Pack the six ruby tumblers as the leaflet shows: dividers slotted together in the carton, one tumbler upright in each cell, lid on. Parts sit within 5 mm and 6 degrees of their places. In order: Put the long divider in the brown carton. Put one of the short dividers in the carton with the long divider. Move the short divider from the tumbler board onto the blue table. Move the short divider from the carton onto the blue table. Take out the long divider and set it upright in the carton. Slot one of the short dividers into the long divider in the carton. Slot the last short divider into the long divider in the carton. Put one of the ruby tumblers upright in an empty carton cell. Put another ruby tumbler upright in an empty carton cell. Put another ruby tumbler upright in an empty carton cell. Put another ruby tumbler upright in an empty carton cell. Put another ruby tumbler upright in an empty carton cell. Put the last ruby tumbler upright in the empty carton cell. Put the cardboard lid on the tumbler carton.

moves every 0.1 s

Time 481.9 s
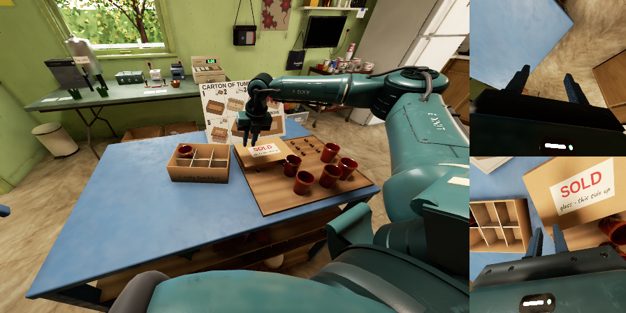C540 R520588371491599510599508511021e587527326 L380572287489597524424507435068e370533203 E473540

R556500491496502499500
R556500491496503499500
R556500491495503499500
R555502491496502499500
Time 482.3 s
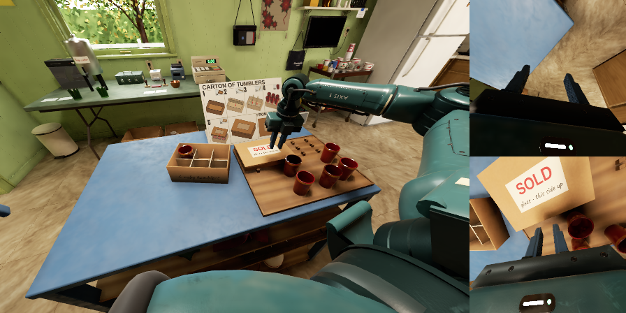C540 R544588366492600504599508506021e604532314 L380572287489597524424507435068e370533203 E473540

R553504492496502499500
R545506493
R532508495
R518507497499500499500
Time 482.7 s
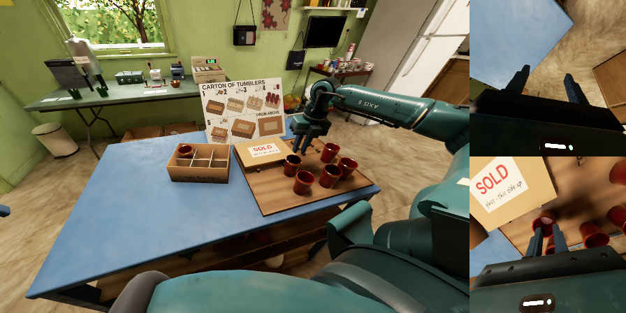C540 R563591363492600501600508504021e613537304 L380572287489597524424507435068e369533203 E473540

R507504499
R502501500
hold
hold
hold
